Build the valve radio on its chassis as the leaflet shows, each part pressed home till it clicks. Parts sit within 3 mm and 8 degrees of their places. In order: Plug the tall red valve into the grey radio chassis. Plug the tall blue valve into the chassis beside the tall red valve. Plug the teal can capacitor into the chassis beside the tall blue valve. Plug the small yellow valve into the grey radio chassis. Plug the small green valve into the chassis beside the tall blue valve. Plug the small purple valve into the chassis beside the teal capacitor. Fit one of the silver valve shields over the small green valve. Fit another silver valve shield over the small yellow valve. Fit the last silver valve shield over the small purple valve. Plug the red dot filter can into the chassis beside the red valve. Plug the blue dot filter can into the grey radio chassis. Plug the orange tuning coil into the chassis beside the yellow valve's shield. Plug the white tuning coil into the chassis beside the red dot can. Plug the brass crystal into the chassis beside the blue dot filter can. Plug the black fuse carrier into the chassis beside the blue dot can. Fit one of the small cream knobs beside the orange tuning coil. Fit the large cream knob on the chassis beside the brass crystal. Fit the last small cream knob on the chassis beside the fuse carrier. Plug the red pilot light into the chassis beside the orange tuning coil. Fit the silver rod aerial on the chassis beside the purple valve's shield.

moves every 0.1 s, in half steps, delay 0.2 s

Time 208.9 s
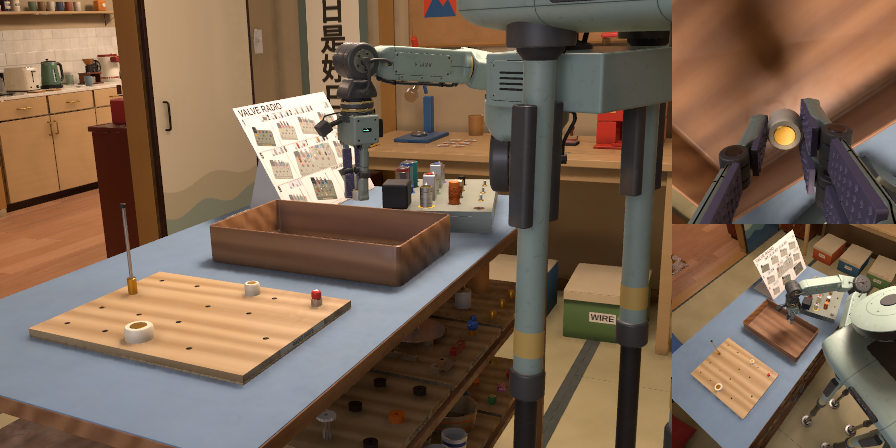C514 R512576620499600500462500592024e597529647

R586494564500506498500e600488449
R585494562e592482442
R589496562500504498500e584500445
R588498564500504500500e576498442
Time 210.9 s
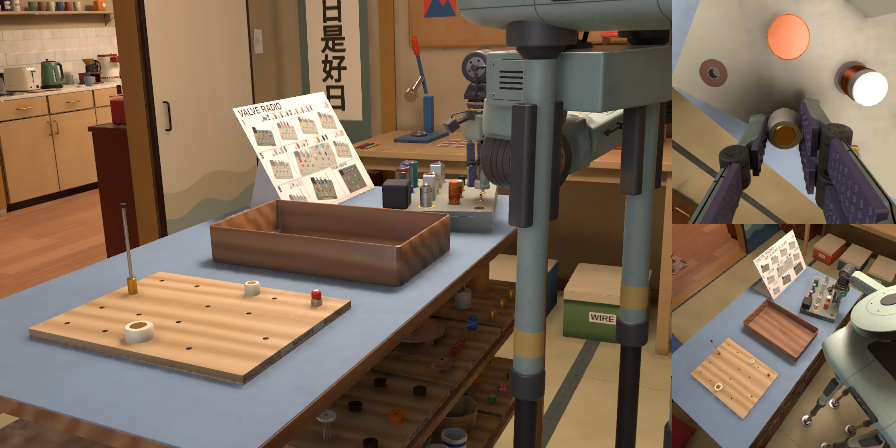C514 R578584667500600500472500596024e649536613

R500516500
R500518500
R500520500
R500520500
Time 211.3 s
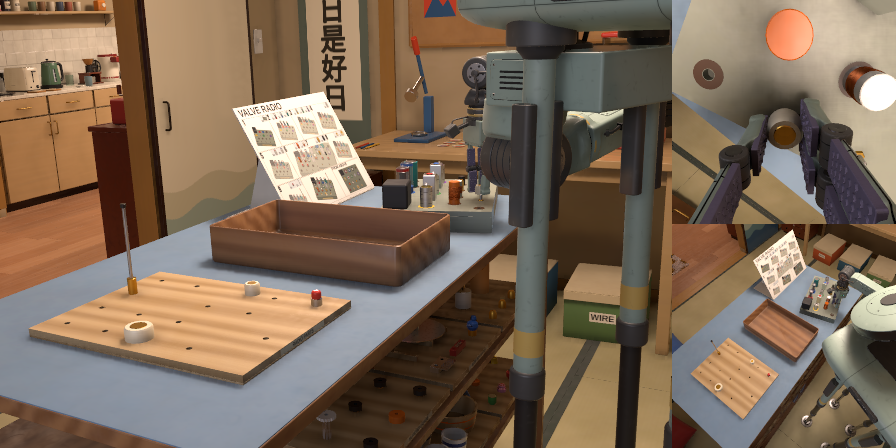C514 R578588667500600500472500596024e650538613

R500518500
R500512500
hold
hold
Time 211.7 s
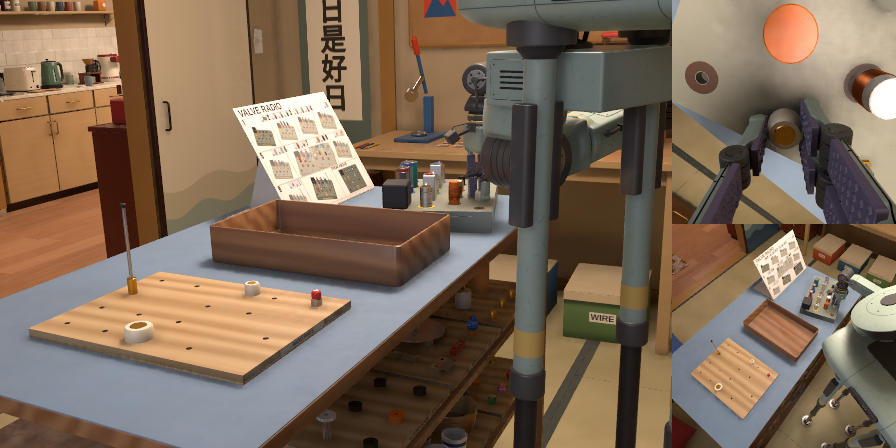C514 R578591667500600500472500596024e650539613

R500504500
R500500500
R500498500
hold
hold
R500498500500500500515
R500498500500500500514
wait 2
